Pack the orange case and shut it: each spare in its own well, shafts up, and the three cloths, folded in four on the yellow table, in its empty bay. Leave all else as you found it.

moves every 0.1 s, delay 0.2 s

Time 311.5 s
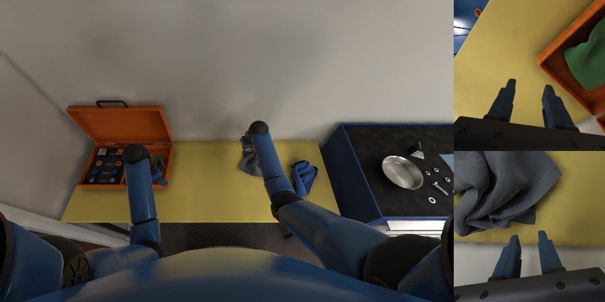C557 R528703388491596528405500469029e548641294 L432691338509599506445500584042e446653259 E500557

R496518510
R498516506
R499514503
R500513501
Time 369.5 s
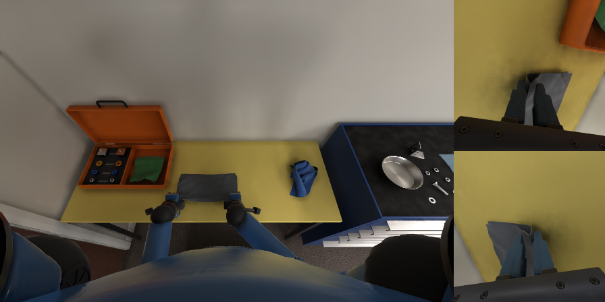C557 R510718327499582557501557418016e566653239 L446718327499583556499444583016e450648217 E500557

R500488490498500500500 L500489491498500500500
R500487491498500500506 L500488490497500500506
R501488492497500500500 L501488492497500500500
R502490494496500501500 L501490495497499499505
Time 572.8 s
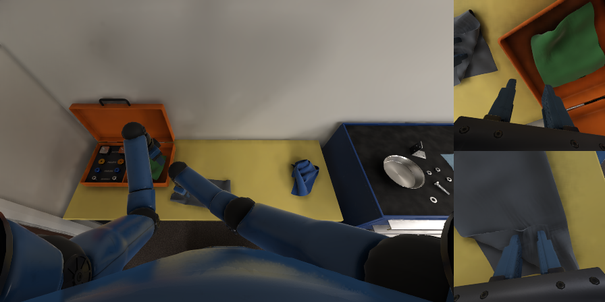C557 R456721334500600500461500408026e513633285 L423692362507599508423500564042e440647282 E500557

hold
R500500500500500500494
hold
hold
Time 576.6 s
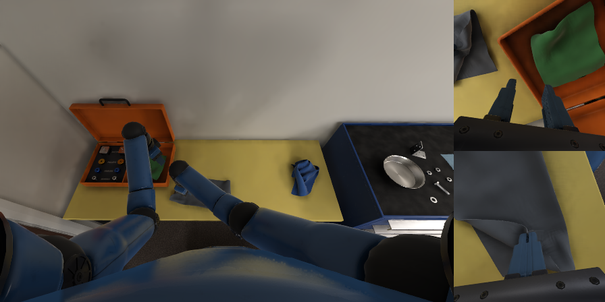C557 R457717333500600500461500408002e517637282 L423692362507599508423500564042e440647282 E500557

R516493497501497502500
R518495497501497502500 L501500499500500500503
R519495496501497502500 L506502497500497501500
R519495496501497502500 L512505495499493501500
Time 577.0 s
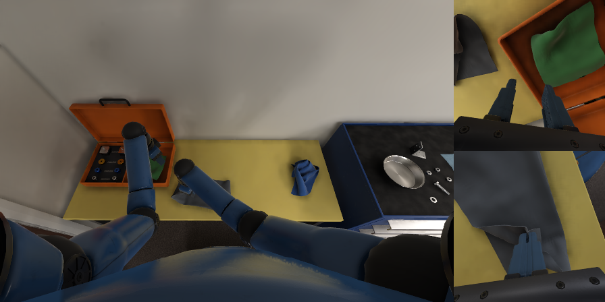C557 R464712331497600501464500407002e524642278 L423692362507599508423500564042e440647282 E500557

R519495496500497502500 L515507493499491501500
R519495497500497503500 L517507492499490501500
R519495496501497503500 L518507492499490500500
R519495496501497502500 L517507492498490500504
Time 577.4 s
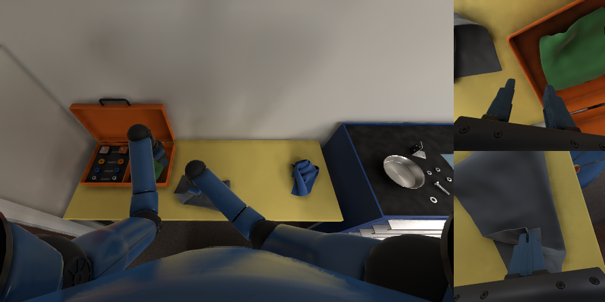C557 R472709330494600502469500405002e532647272 L427694361505600507418500557045e442648279 E500557

R518495497501497502500 L517507492498490501500
R518495497501496502500 L517508492499490501500
R519495496501496502500 L517509492499491500500
R518495496500497502500 L516510492499492500506
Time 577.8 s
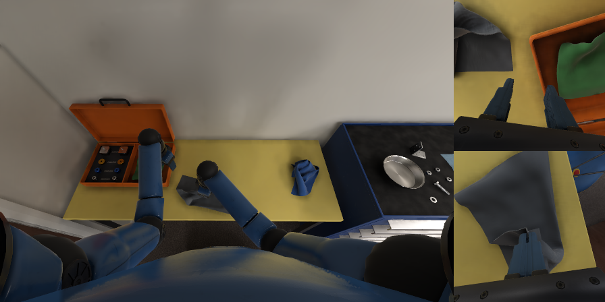C557 R480707328490599503472500404002e540650267 L434697358503600506411500545049e445649276 E500557

R515496497500498502500 L516511492498494501500
R512496498501498501500 L515511493498495501503
R507498499 L515512493498496500500
L514513492498497500500
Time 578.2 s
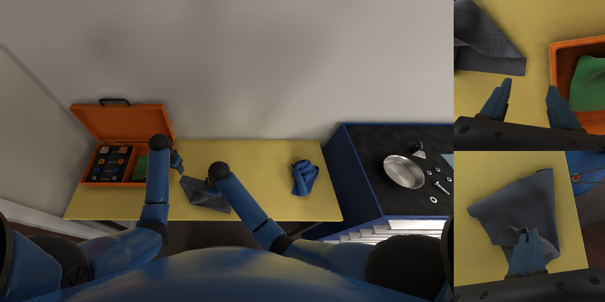C557 R488705327486599503478500403002e545652262 L442702354501600504405500532055e447650272 E500557

L512511493498497500500
L510508495499497500500
L506504498
L502501499500500500503
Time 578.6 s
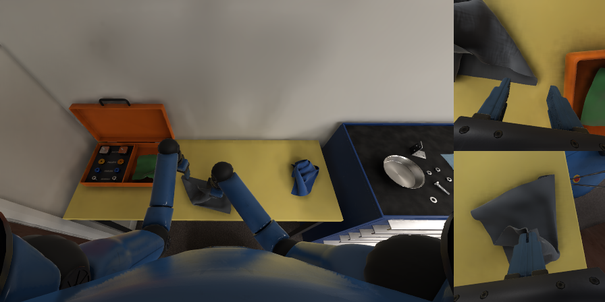C557 R490704327486599504478500402002e547652261 L448707351500600500404500526058e449651270 E500557

hold
hold
hold
hold
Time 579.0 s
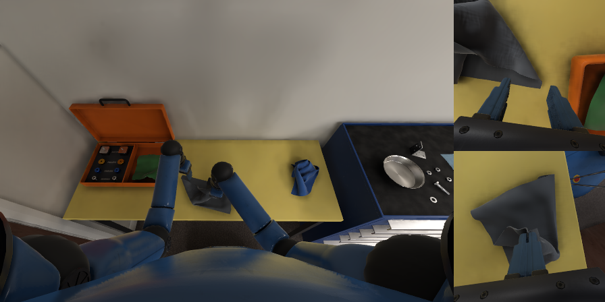C557 R490704327486599504478500402002e547652261 L450708350500600500403500525058e449651270 E500557

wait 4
L500499501
hold
hold
L500500500
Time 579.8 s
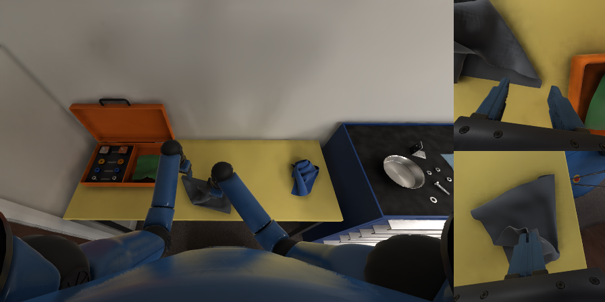C557 R490704327486599504478500402002e547652261 L450708350500600500403500525061e449651270 E500557

hold
L500501501500500500492
L503505503
L506509506500500500484
L508512508
L508514508500500500491
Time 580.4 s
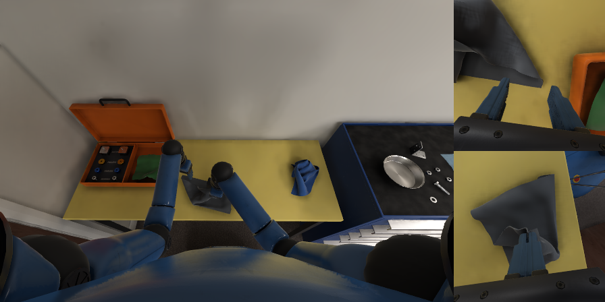C557 R490704327486599504478500402002e547652261 L451710351500600500403500525058e449651271 E500557

L506513506
L503512504
R500499499 L501511501500500500500
L501509500
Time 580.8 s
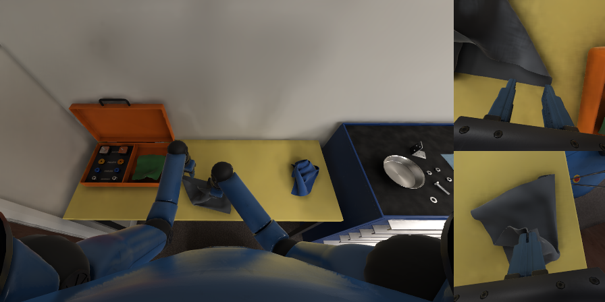C557 R490704327486599504478500402002e547652261 L453715354500600500403500525042e450650274 E500557

L500505500
L500501500
L500500500
R500500500
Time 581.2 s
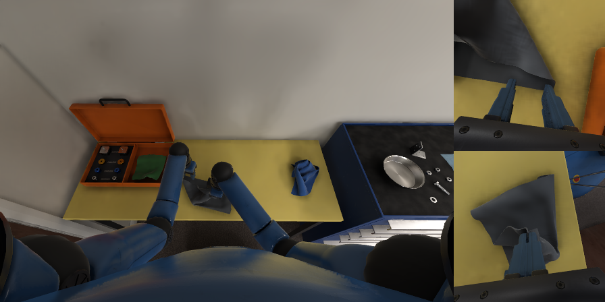C557 R490704326486599504478500402002e547652261 L454719355500600500403500525042e450649276 E500557

L500500500
L500503500
L500506500
L500506500
L500506500
hold
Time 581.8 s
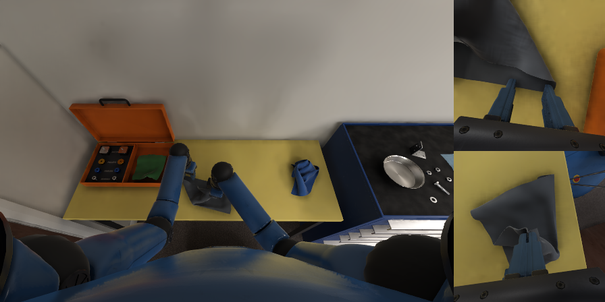C557 R490704327486599504478500402002e547652261 L454721355500600500403500525042e450649276 E500557

hold
hold
L500502499500500500494
hold
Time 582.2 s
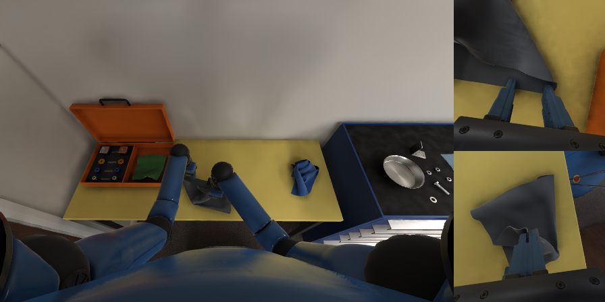C557 R490704327486599504478500402002e547652261 L454722355500600500403500525042e450649277 E500557

hold
hold
hold
hold
L500502499500500500495
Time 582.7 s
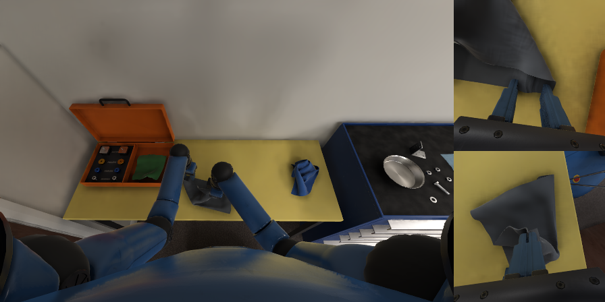C557 R490704327486599504478500402002e547652261 L454722355500600500403500525036e450649276 E500557

hold
L500502500500500500495
hold
hold
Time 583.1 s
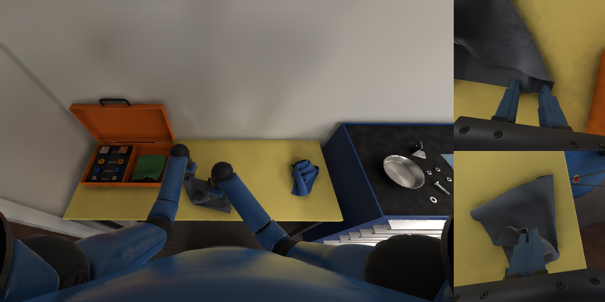C557 R490704327486599504478500402002e547652261 L454722355500600500403500525026e450649276 E500557

L500502499500500500495
hold
hold
L500502499500500500495
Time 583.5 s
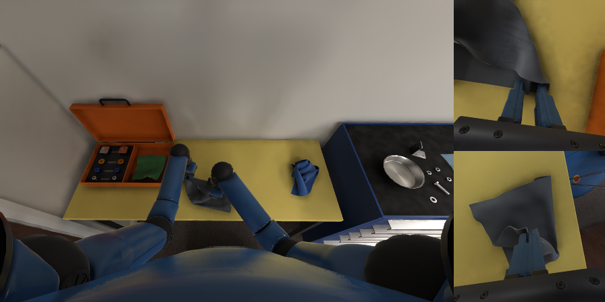C557 R490704327486599504478500402002e547652261 L454722355500600500403500525021e450649276 E500557

hold
L500502499500500500495
hold
L500502500500500500494
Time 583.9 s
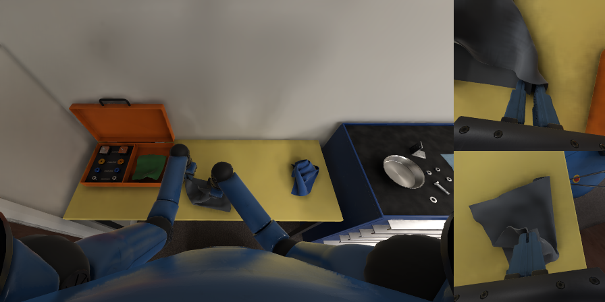C557 R490704327486599504478500402002e547652261 L454722355500600500403500525012e450649276 E500557

L499502500500500500494
hold
hold
L500502499
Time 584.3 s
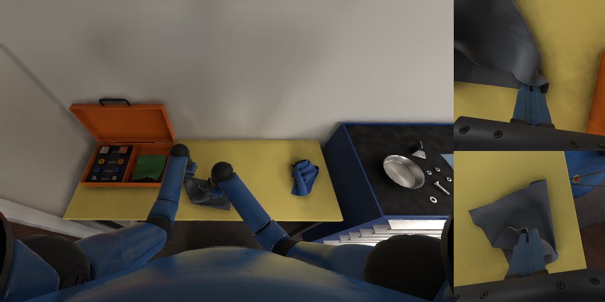C557 R490704327486599504478500402002e547652261 L454722355500600500403500525003e450649276 E500557

hold
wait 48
R502497500500499501500 L499497498500496500500
R504495501 L498491497501492500500
R505492501500498500500 L497483497501489500500
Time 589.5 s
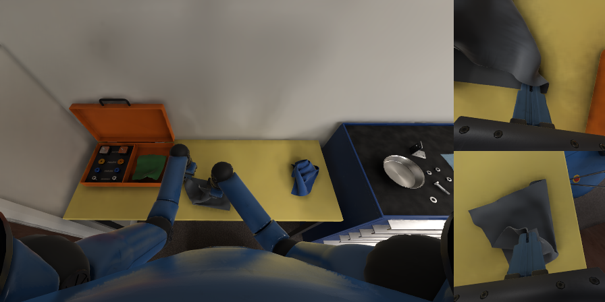C557 R490704327486599504478500402002e547652261 L454722355500600500403500525003e450649276 E500557

R507489501 L496479496502486500500
R508488501500498500500 L495477496502484500500
R508488501500497500500 L495477496502484499500
R508488502501497500500 L496478495502484499500
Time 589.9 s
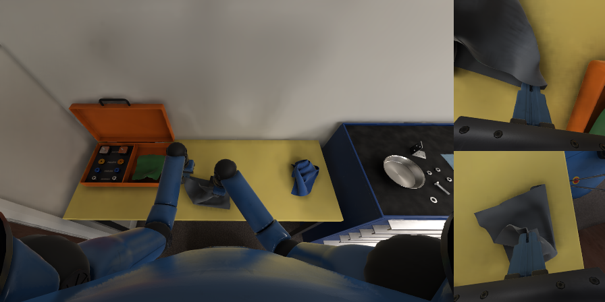C557 R493700327485599503481500402002e548652261 L452714353500600503400499506003e450650272 E500557

R508488502502498500500 L497479495503484499500
R507487502503498501500 L497480495503484498500
R507487502504498502500 L498481494503484498500
R508486502504497502500 L498480494503484498500
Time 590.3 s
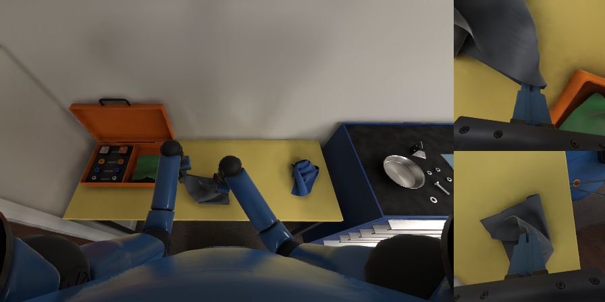C557 R496695328484599505485502401002e549653260 L451704351500600507402502481003e449651268 E500557

R508486503504497502500 L498481493503484498500
R508486503504498501500 L497481494503485498500
R508486503504498501500 L497481494503485498500
R508486503504498502500 L497481494503484497500
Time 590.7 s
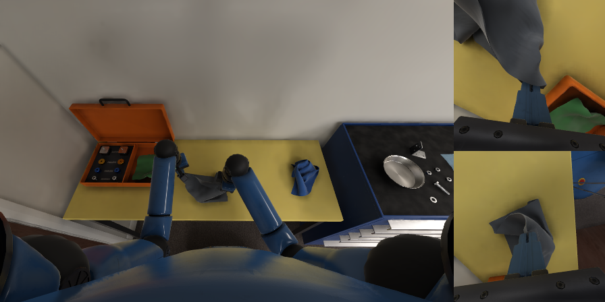C557 R499689329481598509488507401002e551653258 L450696349501599512408506460003e449652263 E500557

R507487502504498502500 L497481494503484497500
R507487502505498502500 L497481494503484498500
R508486502505498502500 L498482493503484498500
R507485502504498501500 L498482494503485498500
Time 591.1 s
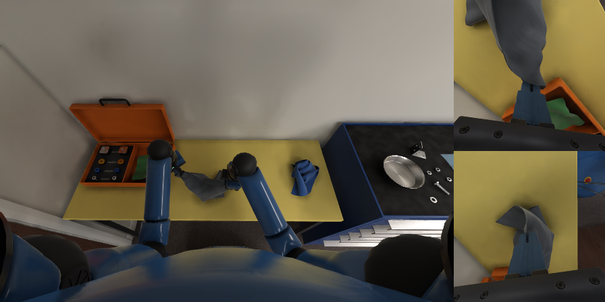C557 R503683330478596516491514401002e552653256 L448687346502598518423512437003e449653260 E500557

R506486502504497501500 L497482493503485497500
R505486503505497502500 L497482493503485496500
R504485502505498502500 L498482493504485496500
R504484502505498501500 L498482492504485496500
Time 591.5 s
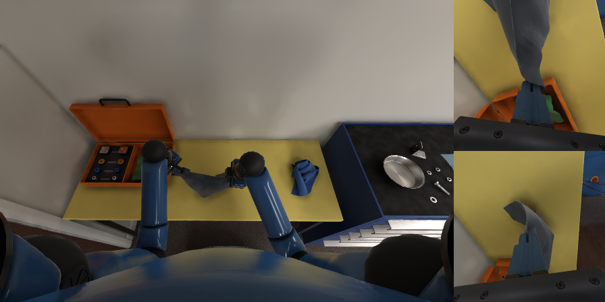C557 R506676331475594521494521402002e554653254 L447679343501597523441519422003e448653256 E500557

R504484502505498502500 L498483491504485495500
R503485502505498502500 L497483492504485495500
R502485502505497501500 L497483492504485495500
R503485502505497502500 L498483492504485495500
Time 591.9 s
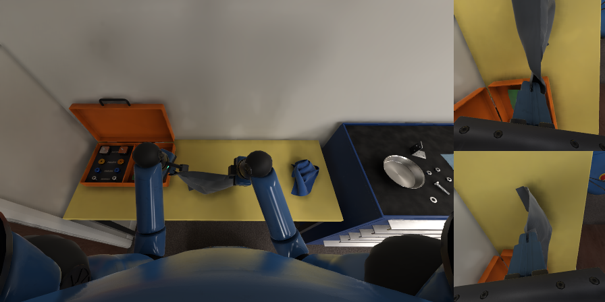C557 R508670332472592527496527404002e554654253 L446672340501596528459527413003e448654253 E500557

R503485502505498502500 L498483492504485495500
R503485502504498502500 L498483492503486496500
R503486502504498501500 L498485493503487496500
R502490502503499501500 L498489495503490497500
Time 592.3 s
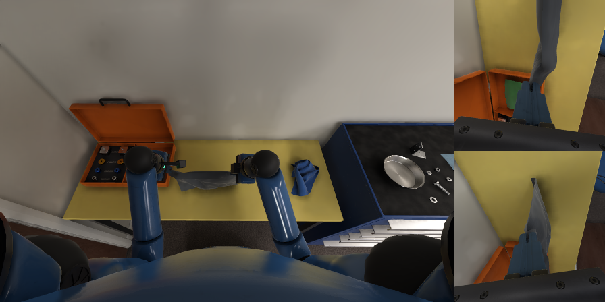C557 R509663333468589533499534406002e555654252 L445664336501594535483535408003e449654249 E500557

R501493501503499501500 L498492496502493498500
R501496500 L499495498501496499500
hold
hold
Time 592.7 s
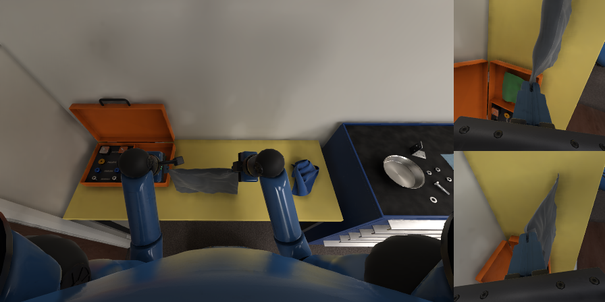C557 R510658334466586536501539408002e555654252 L444658333500592539500539408003e449654248 E500557

hold
L500500500
hold
hold
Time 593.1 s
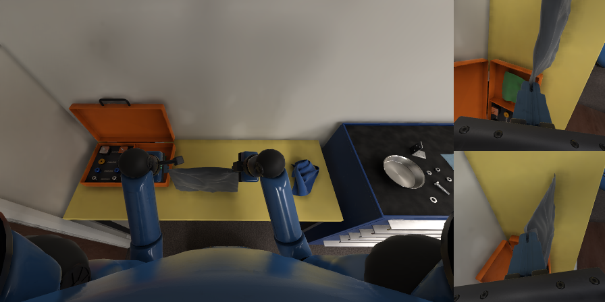C557 R510658334465586537500539408002e555654252 L444658333500592539501539408003e449654248 E500557

hold
hold
hold
hold
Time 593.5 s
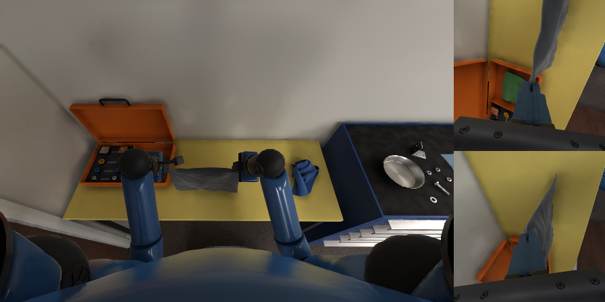C557 R510658334466586537500539408002e555654252 L444658333500592539501539408003e449654248 E500557

hold
hold
hold
hold
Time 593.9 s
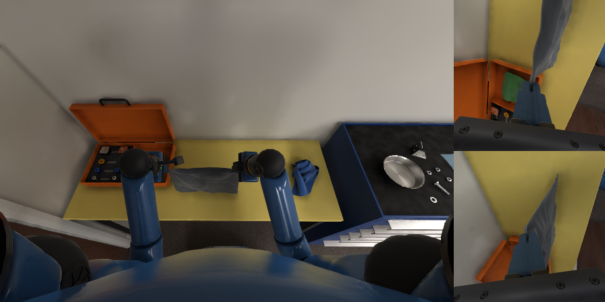C557 R510658334466586537500539408002e555654252 L444658333500592539501539408003e449654248 E500557

hold
hold
hold
hold
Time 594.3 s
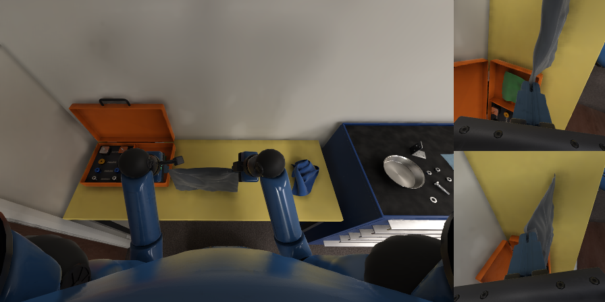C557 R510658334466586537500539408002e555654252 L444658333500592539501539408003e449654248 E500557

hold
hold
hold
hold
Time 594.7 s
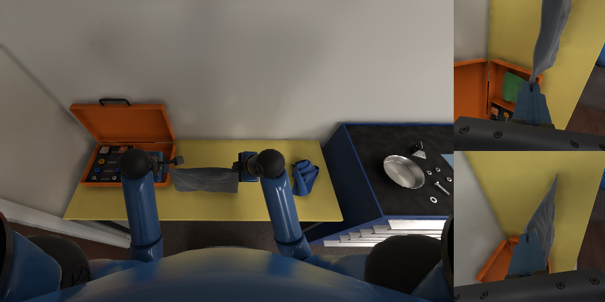C557 R510658334466586537500539408002e555654252 L444658333500592539501539408003e449654248 E500557

hold
hold
hold
hold
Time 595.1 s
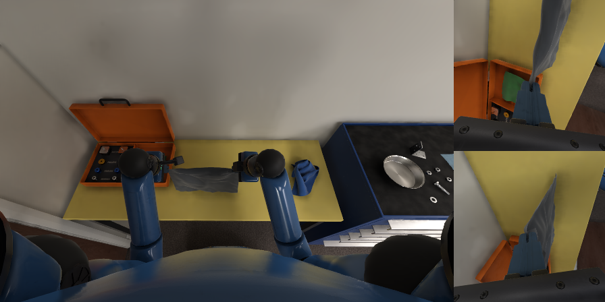C557 R510658334466586537500539408002e555654252 L444658333500592539501539408003e449654248 E500557

hold
B495500500
B483500501
B467500501
B455500501
